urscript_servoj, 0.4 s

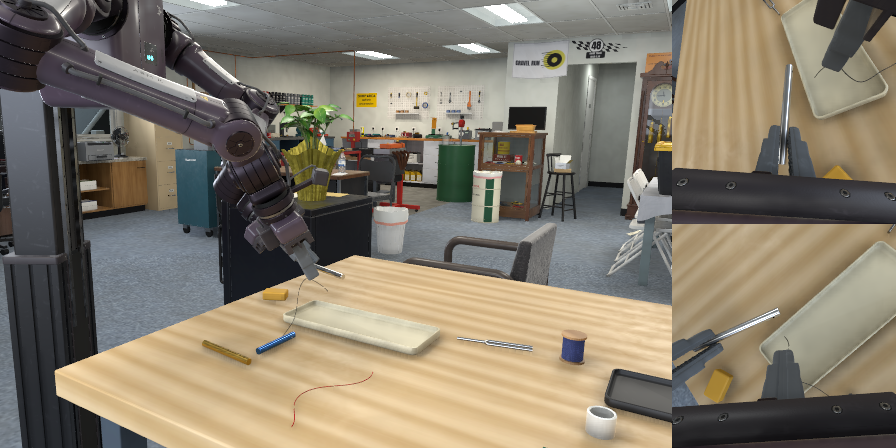R joints 16 68 -44 107 -38 -19 -97, 463 -270 85, 41 28 -87, 34 -93 -14, 0. L joints 54 2 -107 82 -8 -64 -122, 458 -172 78, 69 -25 -68, -69 -52 -50, 9. Torso joints 898. Camera 486 -1172 334, 2 98 -18, 100 -2 1
servoj([0.2712, 1.1944, -0.7744, 1.8675, -0.6708, -0.3298, -1.6997]) # right
rq_move(255) # right
servoj([0.9460, 0.0304, -1.8597, 1.4291, -0.1400, -1.1119, -2.1283]) # left
rq_move(235) # left
set_torso([0.898])

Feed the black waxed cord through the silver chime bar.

servoj([0.2714, 1.1933, -0.7562, 1.8766, -0.6534, -0.3018, -1.6730]) # right
rq_move(248) # right
servoj([0.8589, 0.1038, -1.7339, 1.4667, -0.1199, -1.0429, -2.0835]) # left
rq_move(255) # left
